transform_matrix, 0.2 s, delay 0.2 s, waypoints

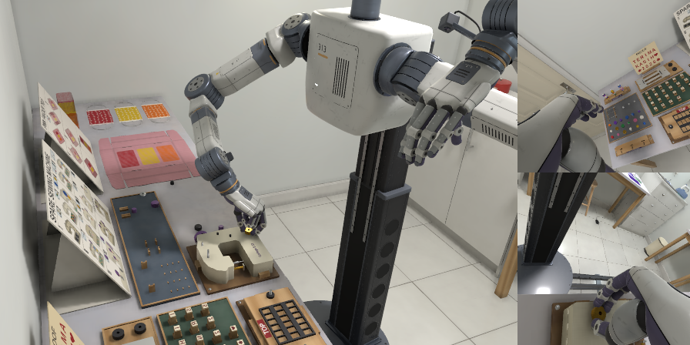R 343 -32 68, 1 -2 -100, -74 68 -2, 13, tips 14 31 124, 24 59 125, 6 60 125, -10 43 56, -22 42 51. L 320 473 535, 0 0 -100, -100 0 0, 96, tips 15 12 123, 21 -106 124, 4 -106 125, -13 -107 122, -28 -104 102. Base. Camera 939 921 859, -48 -74 -48, -85 53 4
right matrix: -0.677 -0.736 0.014 0.343 -0.736 0.676 -0.015 -0.032 0.002 -0.020 -1.000 0.068; gripper: 0.013; thumb: 0.014 0.031 0.124; index: 0.024 0.059 0.125; middle: 0.006 0.060 0.125; ring: -0.010 0.043 0.056; little: -0.022 0.042 0.051
left matrix: 0.001 -1.000 0.001 0.320 -1.000 -0.001 -0.001 0.473 0.001 -0.001 -1.000 0.535; gripper: 0.096; thumb: 0.015 0.012 0.123; index: 0.021 -0.106 0.124; middle: 0.004 -0.106 0.125; ring: -0.013 -0.107 0.122; little: -0.028 -0.104 0.102
base: 0.000 0.000 0.000

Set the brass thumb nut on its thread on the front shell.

right matrix: -0.999 -0.042 0.011 0.342 -0.042 0.999 -0.012 -0.032 -0.011 -0.013 -1.000 0.068; gripper: 0.000; thumb: 0.017 0.043 0.121; index: 0.022 0.051 0.122; middle: 0.006 0.056 0.123; little: -0.021 0.040 0.053
left matrix: 0.001 -1.000 0.000 0.320 -1.000 -0.001 0.000 0.473 0.000 0.000 -1.000 0.536
base: 0.000 0.000 0.001
